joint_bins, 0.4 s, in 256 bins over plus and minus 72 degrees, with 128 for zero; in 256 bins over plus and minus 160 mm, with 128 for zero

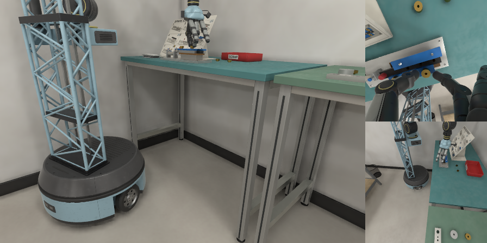R joints 55 24 -5 116 4 39 68, 351 -493 953, 1 0 -100, -65 -76 0, 31, tips 0 -28 176, 30 124 158, 0 26 179, -30 125 157. Torso joints 480. Base. Camera -734 -1065 951, 81 47 -35, 50 -86 1

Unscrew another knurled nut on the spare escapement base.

116 129 113 128 138 128 178 51 128 128 128 128 128 128 128 128 128 128 128 128 128 128 128 128
